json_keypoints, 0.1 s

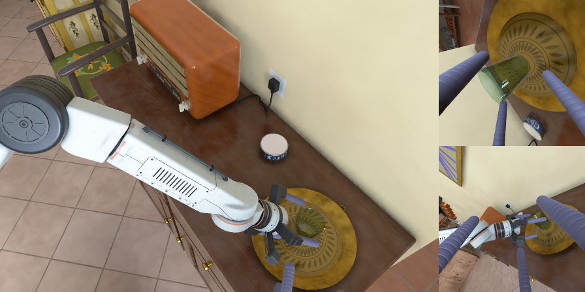R 646 -236 246, 79 61 -7, 61 -79 -1, 116. L 785 -124 80, 61 -32 -73, -65 33 -68, 109. Camera 464 -254 846, 33 48 -81, 81 -58 -2
{"right": {"points": [551.4, -309.5, 254.5, 604.0, -182.2, 246.4, 687.6, -289.4, 245.6]}, "left": {"points": [712.2, -85.4, 167.4, 743.2, -102.4, 35.9, 826.8, -144.8, 123.9]}}

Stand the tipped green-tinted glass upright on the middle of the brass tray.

{"right": {"points": [551.2, -309.3, 254.6, 603.9, -182.1, 246.3, 687.4, -289.4, 245.8]}, "left": {"points": [690.1, -74.1, 200.8, 718.5, -89.9, 66.8, 807.0, -134.8, 159.8]}}
